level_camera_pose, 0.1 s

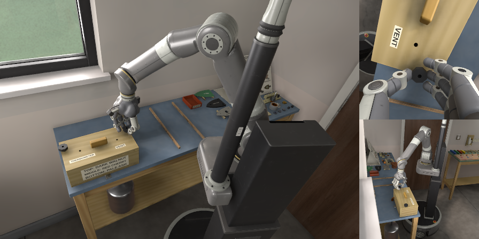R -170 726 791, -6 100 2, -75 -6 66, 28, tips 0 -26 176, 30 17 177, 0 25 179, -30 21 177. Base. Camera 866, 7 63 77, 99 -11 0
R457681448494600502425494566028t500500500i500500500m500500500r500500500 B500500500

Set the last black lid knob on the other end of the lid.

R457681448494600502425494566027t500499500m500501500
